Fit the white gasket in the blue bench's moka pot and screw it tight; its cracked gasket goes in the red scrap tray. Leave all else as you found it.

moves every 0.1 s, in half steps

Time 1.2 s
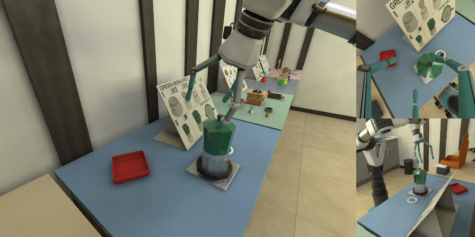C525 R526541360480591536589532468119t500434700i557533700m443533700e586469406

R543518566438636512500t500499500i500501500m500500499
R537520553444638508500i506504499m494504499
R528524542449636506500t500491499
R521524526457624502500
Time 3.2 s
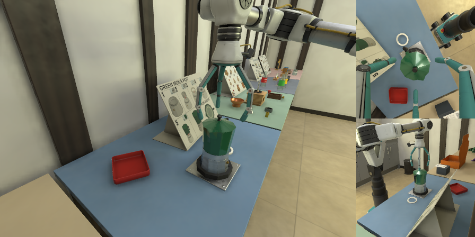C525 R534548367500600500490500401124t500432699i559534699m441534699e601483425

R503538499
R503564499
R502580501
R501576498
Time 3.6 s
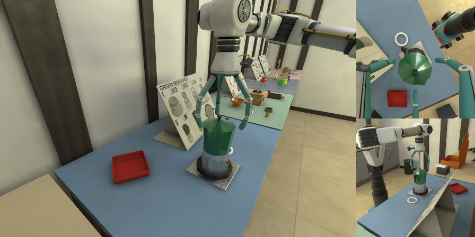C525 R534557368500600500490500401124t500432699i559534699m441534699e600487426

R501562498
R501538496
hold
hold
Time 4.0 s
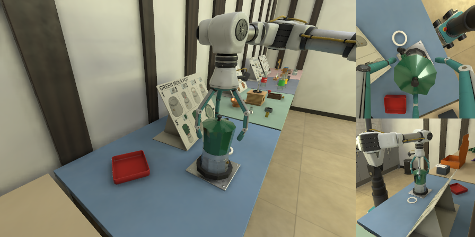C525 R534565368501600500490500401124t500432699i559534699m441534699e600491427

hold
hold
Rt500503500i497498500m503498500
Rt500509500i492495500m508495500
Rt500512500i489494500m511494500
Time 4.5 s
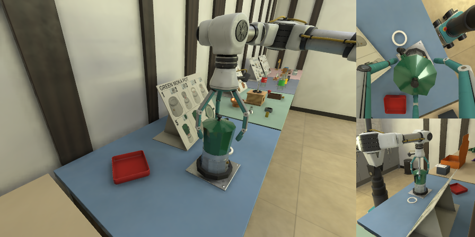C525 R534565368500600500490500401111t500438699i554531699m447531699e600491427

Rt500512500i489494500m511494500
Rt500512500i490494500m510494500
Rt500507500i491495500m509494500
Rt500519498i479487497m524486497
Rt500531496i464479493m538477493
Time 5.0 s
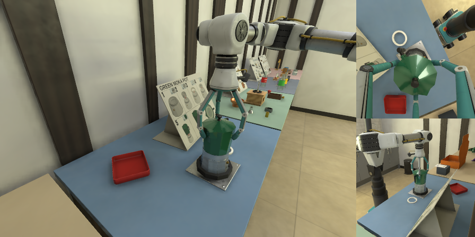C525 R534565368500600500490500401094t500445699i545526699m454528699e600491427

Rt500533495i463478492m540476491
Rm539475491
Rt500531495
Ri463479492m539474491
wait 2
R501496498500490500500
R501496498500480500500
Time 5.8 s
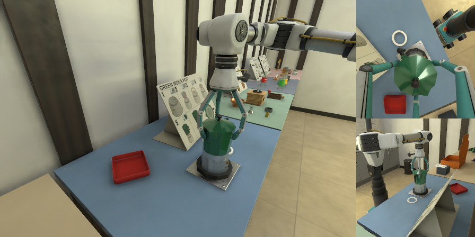C525 R534565368500600500491500400093t500447699i544526699m454528699e600491427

R501496498500464500500
R499496496502448501500
R499496496502428501500
R498496495501408503500t500531496i468475492m542478491
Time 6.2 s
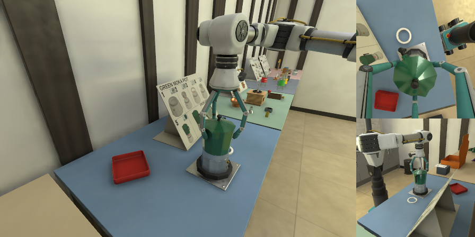C525 R535565368501600500514500401093t500446699i541528699m451525699e600492427

R497496497499382502500e503506503
R498496495500362500500i469474492
R498496495500348500500
R499496496502344501500i465477492m540475491
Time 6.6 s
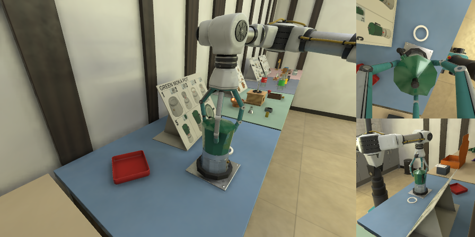C525 R534565368501600500573499432093t500446699i545525699m455528699e600493427

R499496496499344502500
R502496494499344502500i463479492m537474491
R502496494500344500500e503510503
R502496494500344500500
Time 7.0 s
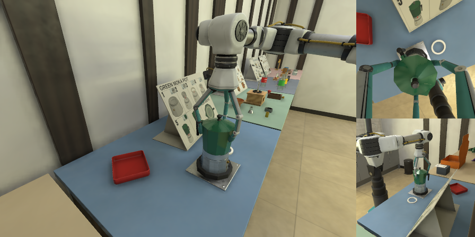C525 R534565368500600500600500500093t500446699i544526699m455528699e599495427

R502496494500342500500
R502496494500342500500
R502496494500344500500m538473491
R503496492500344500500e503508503
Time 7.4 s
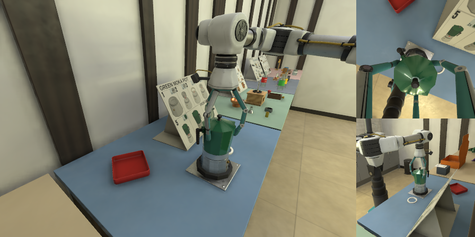C525 R534565368500600501566499575093t500446699i544526699m454528699e599497427

R504496495498344499500e505508504
R504496495498344499500
R504496495498344499500
R504496495500344500500
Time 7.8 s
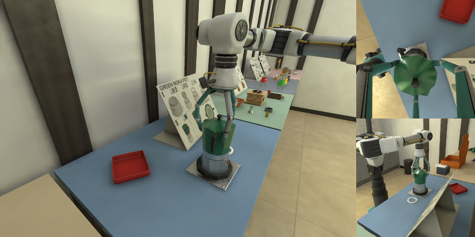C525 R534565368500600500477500597093t500446699i544526699m454528699e599498427

R504496495500344500500
R504496495500344500500
R503496497501344498500m537472491e503506503
R503496497501346498500
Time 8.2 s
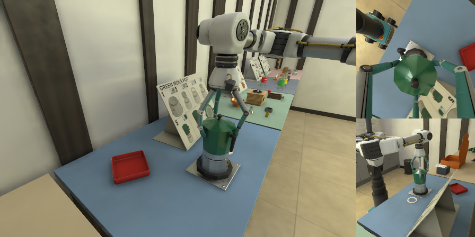C525 R534565368499600500411499546093t500446699i544526699m454528699e599499428

R503496497501360498500
R503496499501378498500
R503496499500406500500
R503496499500432500500
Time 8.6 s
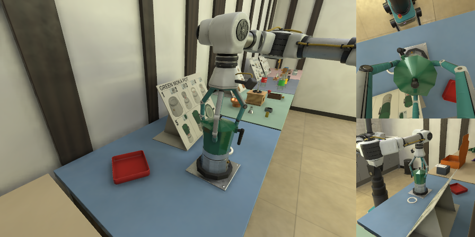C525 R534565368500600500401500484093t500446699i543526699m453527699e599500428

R503496499500460500500
hold
R501496498
hold
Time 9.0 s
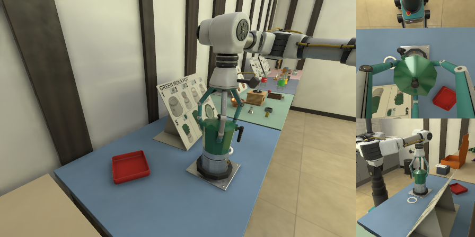C525 R534565368500600500408500461093t500446699i543526699m453527699e599500428

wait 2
Rt500516499i482488498m520486498
Rt500501500i500500501m500500501
Rt500499500i501500500m499500500
Rt500498500i501501500m499500500
Rt500498500i501500500m499500500
Rt500498500i502501500m498501500
Rt500493501i509504500m493504500
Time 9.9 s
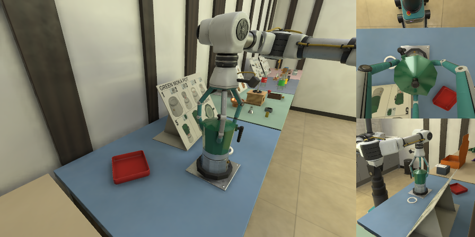C525 R534564368500600500408500461101t500442699i547528700m450529700e599500428

R501498496500498500500t500488501i513507500m489506500
Ri511505500m492504500
Rt500496500
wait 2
R501490498500504500500
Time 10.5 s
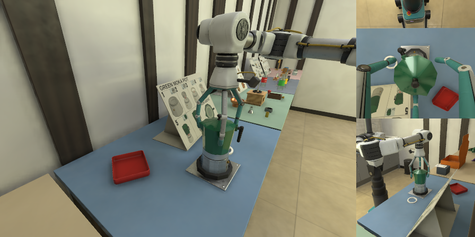C525 R534564368500600500408500460124t500432700i559534700m441534700e599500428

R501474498500510500500
R501458498502524501500
R501444496502544501500
R501444496500572500500e499468496
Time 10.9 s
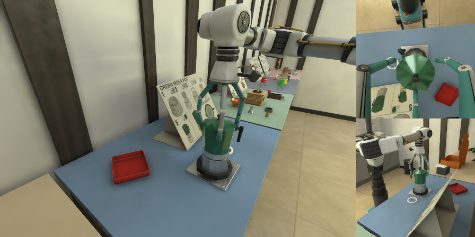C525 R534560368500600500404500471124t500432700i559534700m441534700e599498427

R501452498500606500500e501466496
R501466498500630500500e504474499
R501480498500646500500e504478499
R501490496500652500500
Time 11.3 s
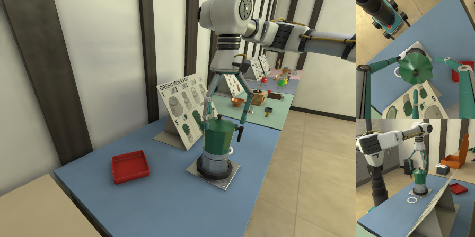C525 R534553368500600500406500533124t500432700i559534700m441534700e599493427

R499494496500654500500
R501496496500654500500
R501498496500654500500
R501498498500654500500e508486503
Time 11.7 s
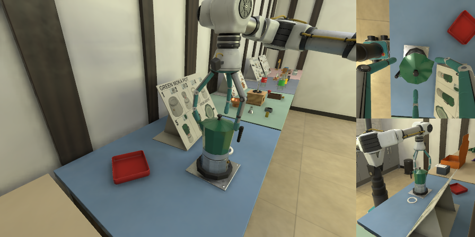C525 R534553368500600500453500588124t500432700i559534700m441534700e599491427

R501498498500654500500
R501498498500654500500
R501498496500654500500
R501498496500654500500
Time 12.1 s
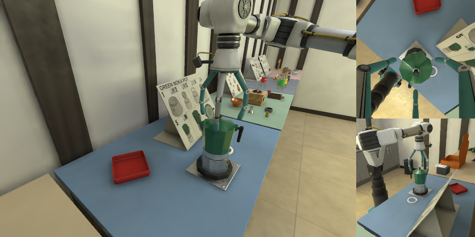C525 R534553368500600500544500590124t500432700i559534700m441534700e600488427

R501498496502654501500e506482500
R501498498502654501500
R501498498502654501500
R501498498500654500500
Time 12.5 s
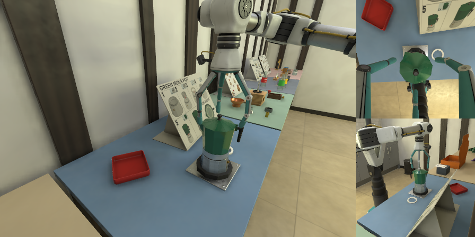C525 R534553368500600500597500526124t500432700i559534700m441534700e601486426

R501498496500654500500e508482501
R501498496500654500500
R501498496500654500500
R499500496502654501500
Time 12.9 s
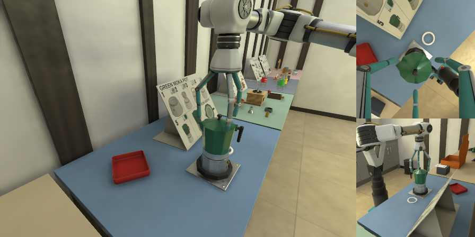C525 R534553368500600500583500445124t500432700i559534700m441534700e601482426

R499508496500654500500e505482498
R501520496500644500500
R501534498500624500500
R501546498500596500500
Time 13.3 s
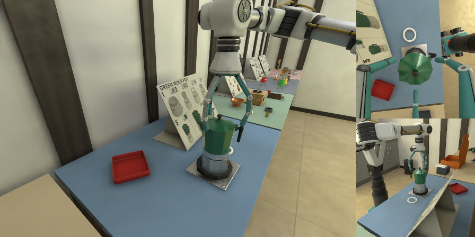C525 R534556368500600500519500402124t500432700i559534700m441534700e602480425

R501550498500566500500
R501544498500540500500
R501532498
R501518498
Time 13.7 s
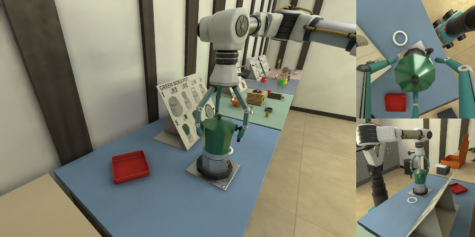C525 R534563368500600500489500401124t500432700i559534700m441534700e601483426

R501508498
hold
hold
hold
Rt500505500i496498500m504498500
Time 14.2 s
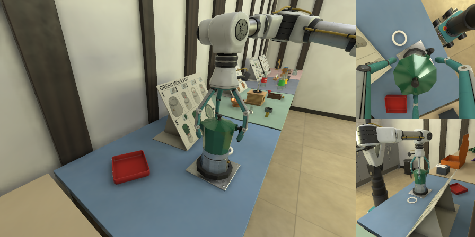C525 R534565368500600500488500401124t500432700i559534700m441534700e601483426

Rt500511500i491495500m509495500
Rt500511500i490494500m510494500
Rt500511500i490494500m510494500
Rt500503500i497498500m503498500
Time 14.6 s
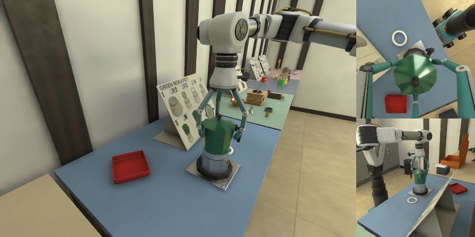C525 R534565368500600500488500401099t500444700i549528700m451528700e601483426

Rt500513499i484491499m516491499
Rt500525497i470483495m531482495
Rt500533494i460477491m541476491
Rt500532495m540477491
Rt500529496i463479493m538478492
Rt500525497i467480494m534480494
Rt500523498i469482495m532482495
Rt500522497i471483495m530483495
Rt500521498i472484496m529483496
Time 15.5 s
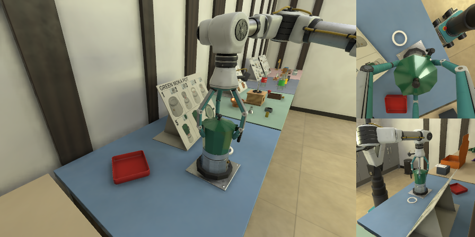C525 R534565368500600500488500401094t500448699i546527699m453527700e601483426

R501498496500498500500
R501496496500486500500t500521498
R501496496500468500500
R501496496502442501500
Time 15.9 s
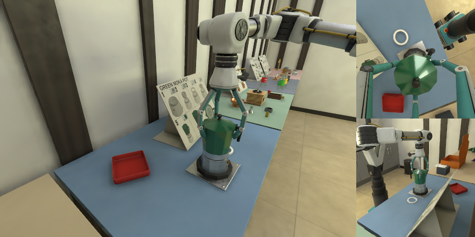C525 R534565368500600500498500400094t500448699i546527700m453527700e601483426

R501496496502418501500m531484495
R501496496500390500500
R501496496500368500500e501514504
R501496498500354500500
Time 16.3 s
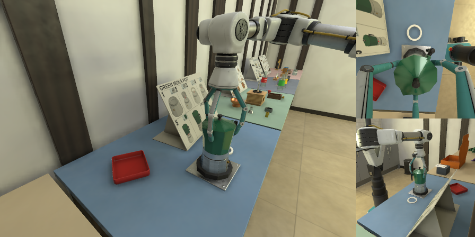C525 R534565368500600500554500416094t500448699i546527699m453527700e601486426

R501496496500348500500
R501496496500346500500
R501496496500346500500
R501496496500346500500e502516505
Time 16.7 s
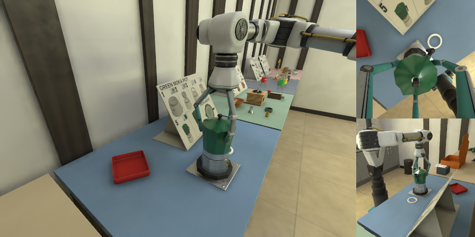C525 R534564368500600500599500485094t500448699i546527699m453527700e600488427

R501496496500344500500
R501496498500344500500m530484495
R501496498500344500500
R501496498500344500500e504512506
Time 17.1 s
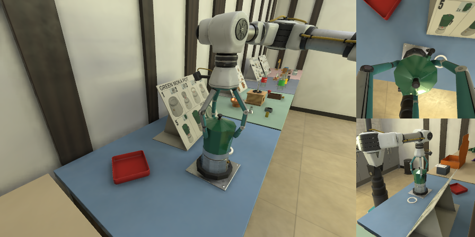C525 R534564368500600500577500564094t500448699i546527699m453527700e600491427

R501496498500344500500
R501496496500344500500
R501494496500346500500
R501494496500346500500
